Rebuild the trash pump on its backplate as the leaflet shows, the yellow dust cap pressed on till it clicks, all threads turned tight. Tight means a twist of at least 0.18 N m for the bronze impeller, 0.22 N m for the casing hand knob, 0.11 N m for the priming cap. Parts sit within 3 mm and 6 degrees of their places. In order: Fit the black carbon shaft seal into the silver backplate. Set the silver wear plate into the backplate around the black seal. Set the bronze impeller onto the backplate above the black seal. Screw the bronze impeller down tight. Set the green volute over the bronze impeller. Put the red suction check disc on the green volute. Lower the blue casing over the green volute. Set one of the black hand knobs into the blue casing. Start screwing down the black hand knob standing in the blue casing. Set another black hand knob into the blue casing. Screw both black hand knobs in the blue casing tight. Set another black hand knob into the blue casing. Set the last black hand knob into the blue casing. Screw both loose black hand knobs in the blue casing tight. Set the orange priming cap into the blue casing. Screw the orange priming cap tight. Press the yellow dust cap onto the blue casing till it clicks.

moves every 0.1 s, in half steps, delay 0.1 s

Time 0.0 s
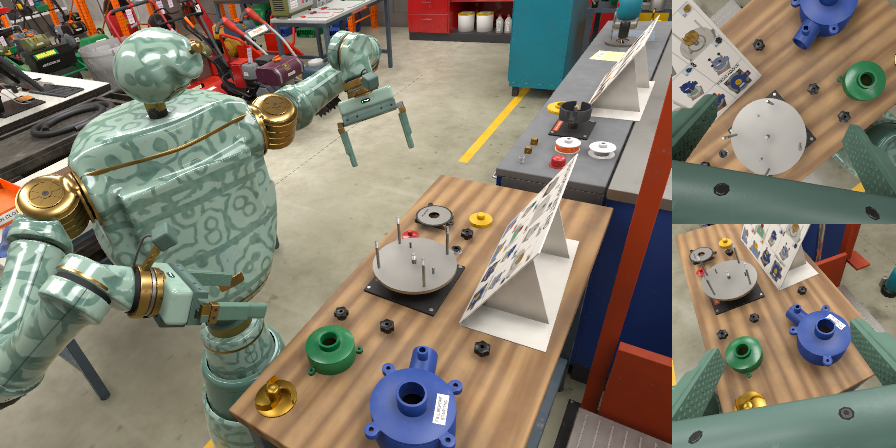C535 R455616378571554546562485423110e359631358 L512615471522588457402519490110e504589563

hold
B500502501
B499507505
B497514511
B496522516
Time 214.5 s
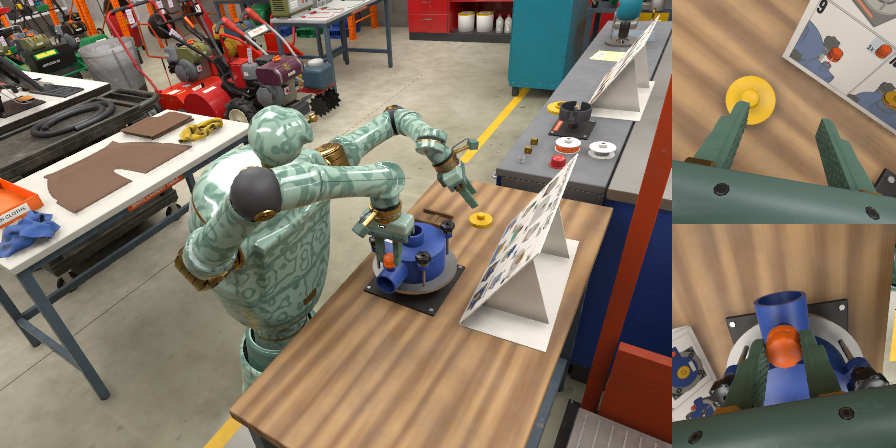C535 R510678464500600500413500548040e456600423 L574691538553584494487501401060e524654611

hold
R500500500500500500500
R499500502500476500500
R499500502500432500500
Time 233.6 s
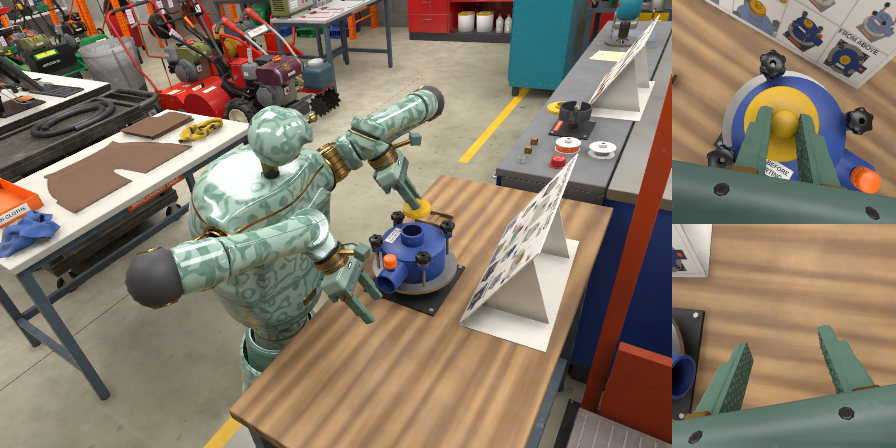C535 R500676424551585486474500403058e419612386 L528662490549587490479501402022e544622553

L488536488
L496524498
hold
hold
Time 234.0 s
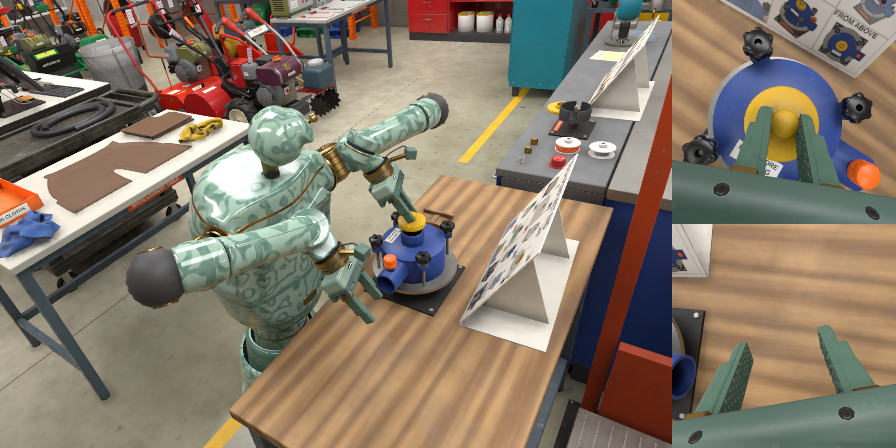C535 R500676425551585486474500403058e419612386 L526667488548587489478500403022e546625550

hold
L501514498501500498500
L500530496
L500536496
L499530497
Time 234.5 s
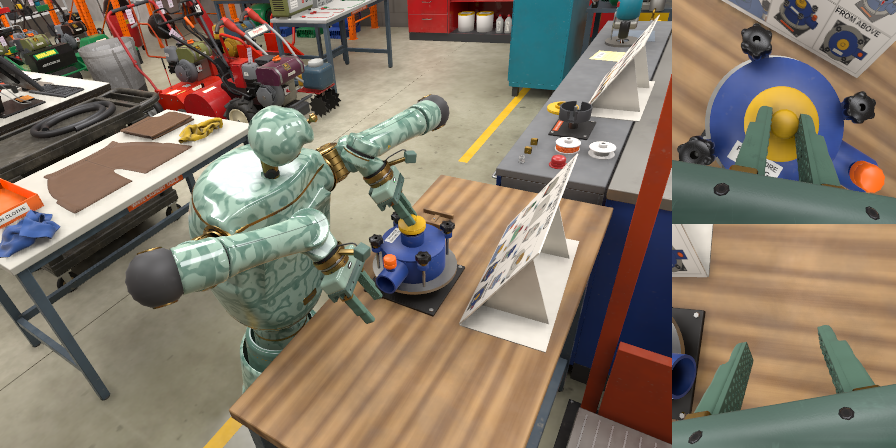C535 R500676425551585486474500403058e419612386 L526671487549587490478501403022e547627548

L498516499
hold
L500504500500500500500
hold
hold
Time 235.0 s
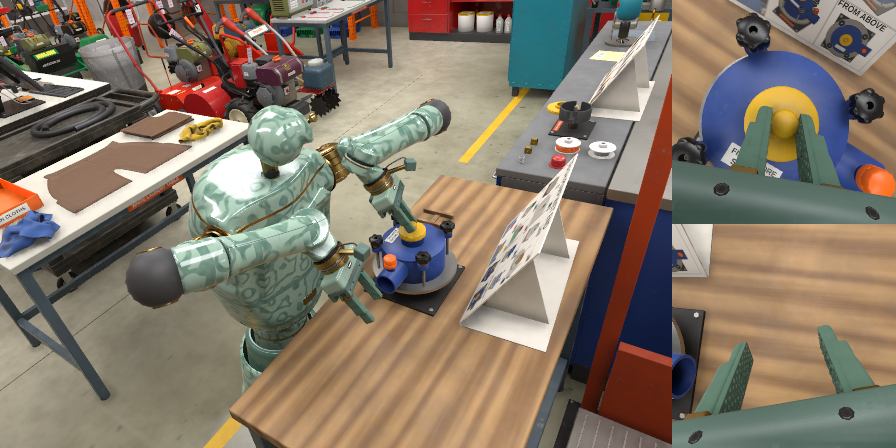C535 R500676425551585486474500403058e419612386 L526673487549586489478500403022e547628548

L502508501
L504514500
L504520500
L507524499
hold
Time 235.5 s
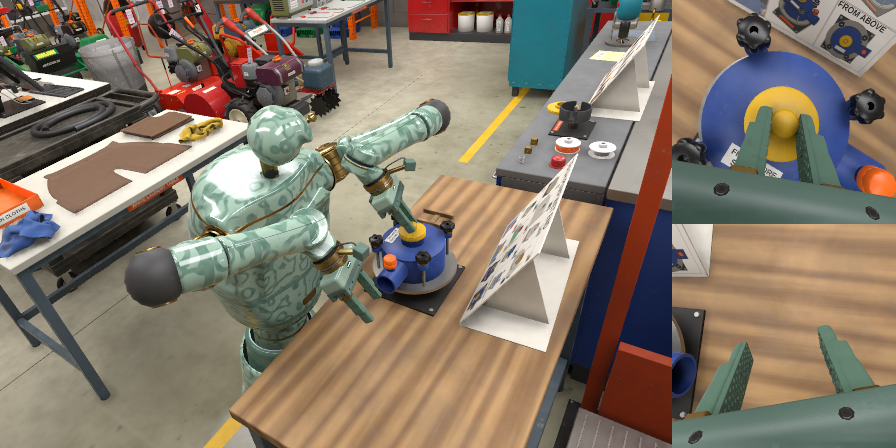C535 R500676425551585486474500403058e419612386 L526674487550586488478500402022e547628548

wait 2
L504516500
L503510499
L500504500
L499498502
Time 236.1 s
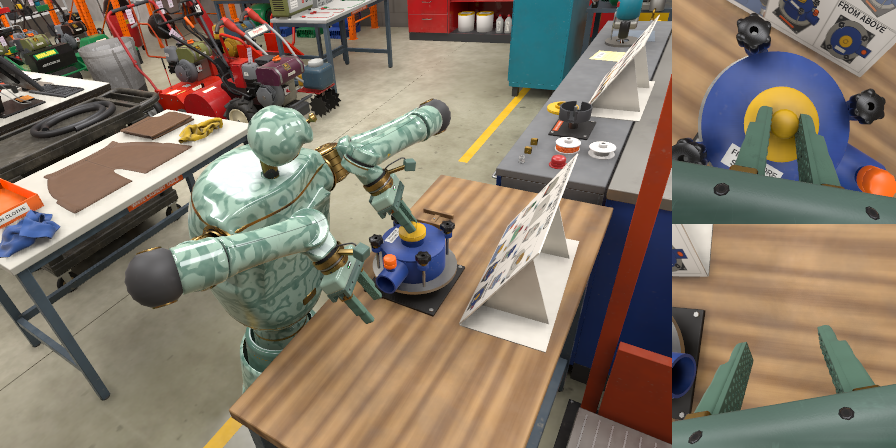C535 R500676425551585486474500403058e419612386 L526674487550586488478500402022e547628548

L499496502
hold
hold
L499496502502500501518
hold
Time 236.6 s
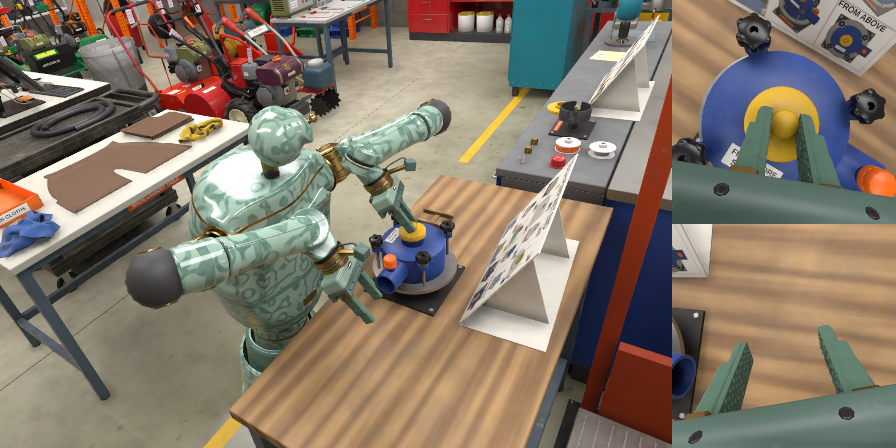C535 R500676424551585486474500403058e419612386 L526674487550586489478500403022e547628548

hold
hold
hold
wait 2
L498500499
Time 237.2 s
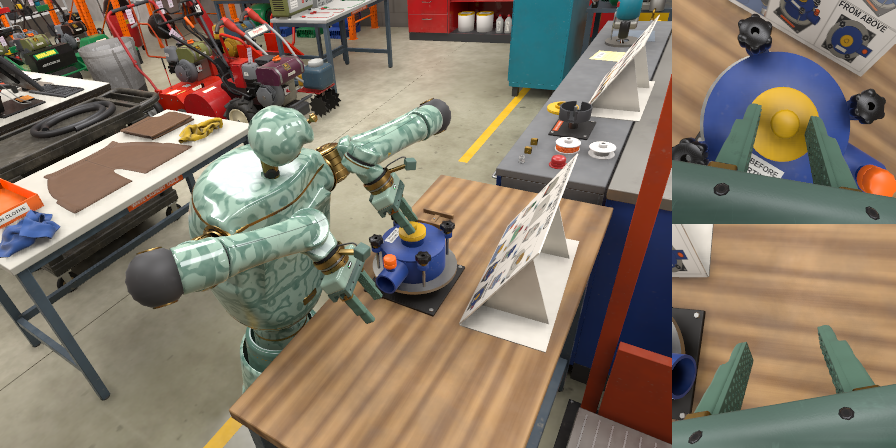C535 R500676425551585486474500403058e419612386 L526673488549586489478500402040e547628548

L498488499
L497464501
L505452512
L519458529500498500500
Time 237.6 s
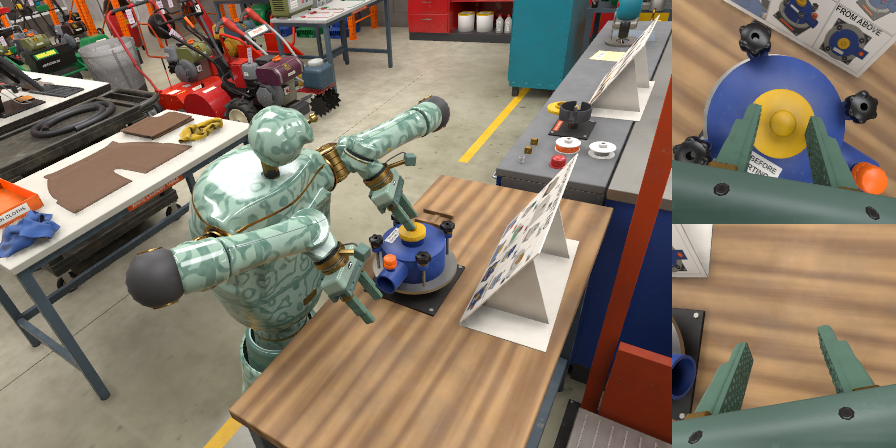C535 R500676424551585486474500403058e419612386 L526667488549586489478501402040e546624550

L541474552500494500504
L565492568500490500500
L581506580500486500504
L584512587498486499500
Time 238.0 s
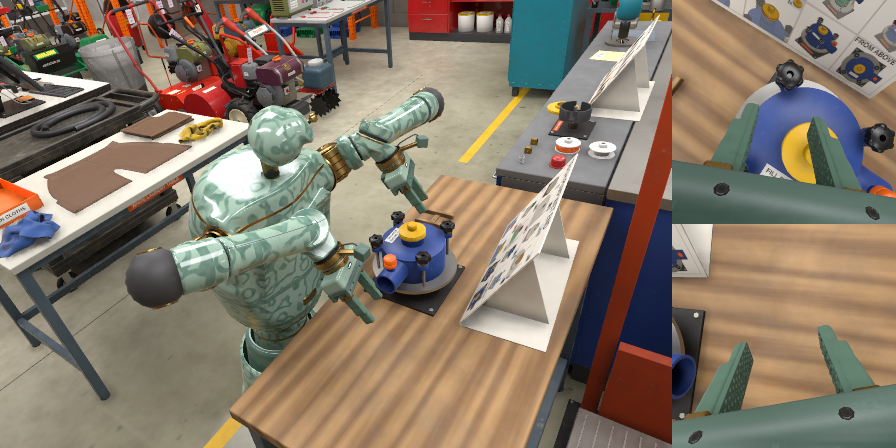C535 R500676425551585486474500403058e419612386 L539665501550586493484501401048e544627569

L580516591498486499504
L574518595499486497500
L565518599501486498504
L558518604501486498500
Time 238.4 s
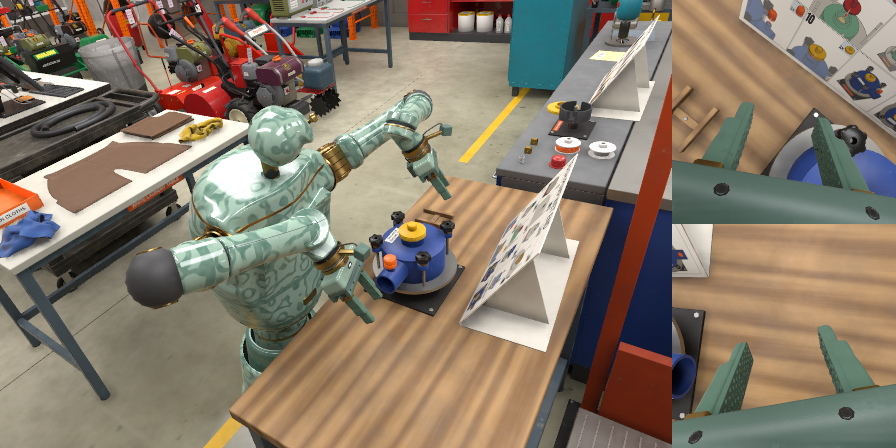C535 R500676425551585486474500403058e419612386 L555669521550586497494500400056e538637593

L551520608501484498504
L547520613500484496500
L540520613500486496500
L535520614500486496500
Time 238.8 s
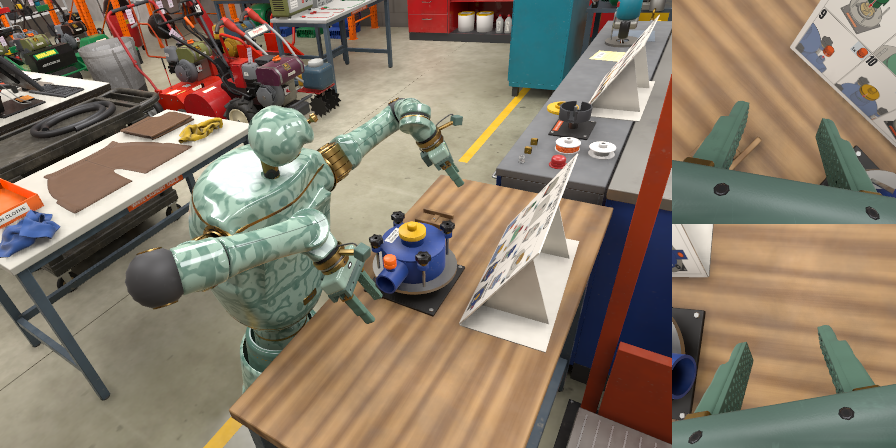C535 R500676425551585486474500403058e419612386 L565673544552585502504500400060e525650610

L532518601501488498500
L531514582501492498500
L522508554501494498500
L510502525
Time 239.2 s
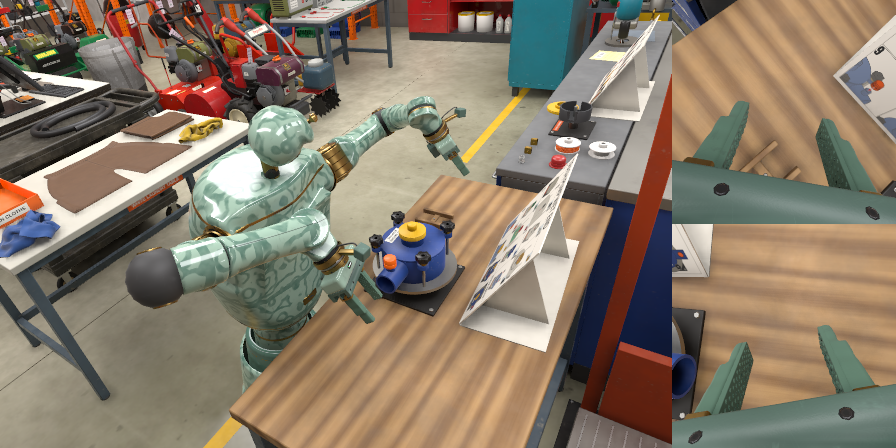C535 R500676425551585486474500403058e419612386 L571676561552585505511499401060e514659618

hold
hold
hold
L499500502
hold
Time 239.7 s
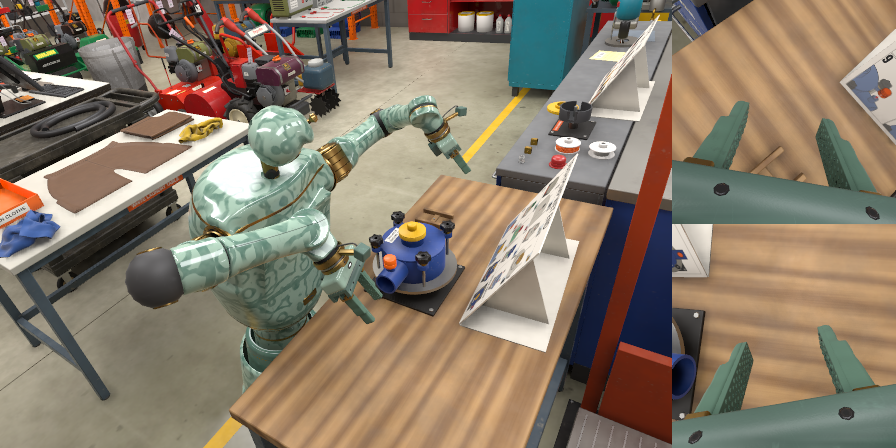C535 R500676425551585486474500403058e419612386 L571676562553585506511500401060e514659619

hold
hold
hold
hold
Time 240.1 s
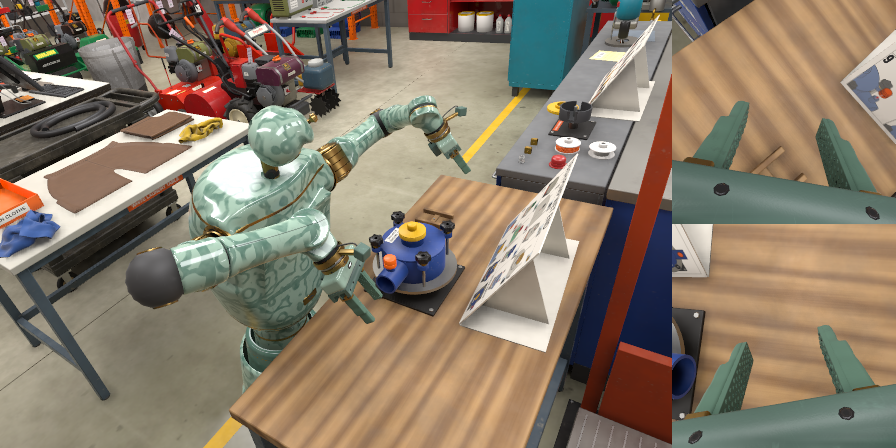C535 R500676425551585486474500403058e419612386 L571676562553585506511500401060e514659619

hold
hold
hold
hold
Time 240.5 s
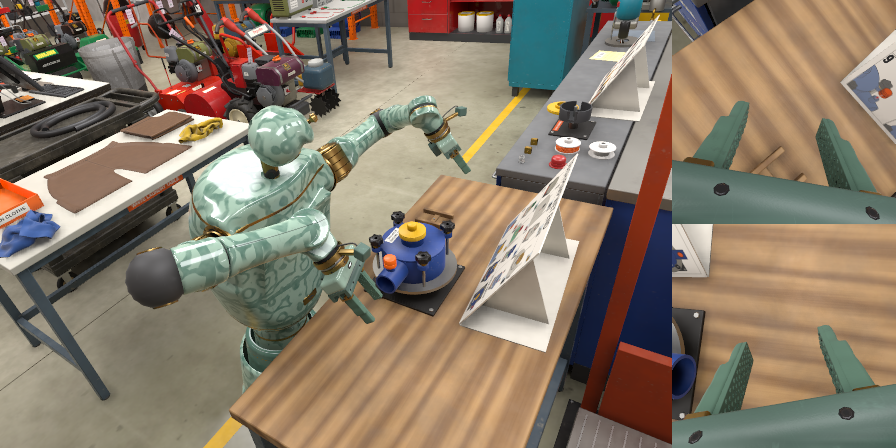C535 R500676425551585486474500403058e419612386 L571676562553585506511500401060e514659619

done
